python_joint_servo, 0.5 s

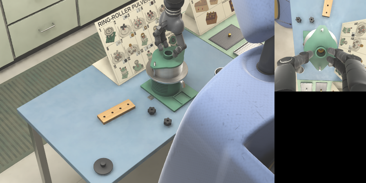R joints 103 49 -117 109 -71 3 141, 715 -322 227, 1 1 -100, 99 13 1, 43, tips 0 -34 176, 15 32 178, -15 32 178. Torso joints 821. Base. Camera -312 582 1360, 57 -41 -71, -58 -82 1
arm.servo_j([1.806, 0.859, -2.038, 1.908, -1.242, 0.044, 2.458])
arm.gripper.move(0.043)
arm.move_thumb(0.000, -0.034, 0.176)
arm.move_index(0.015, 0.032, 0.178)
arm.move_middle(-0.015, 0.032, 0.178)
torso.move(0.821)
base.move(0.000, 0.000, 0.000)

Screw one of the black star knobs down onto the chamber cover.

arm.servo_j([1.820, 0.849, -2.030, 1.927, -1.264, 0.047, 2.464])
arm.gripper.move(0.044)
arm.move_thumb(0.000, -0.032, 0.176)
arm.move_index(0.015, 0.031, 0.178)
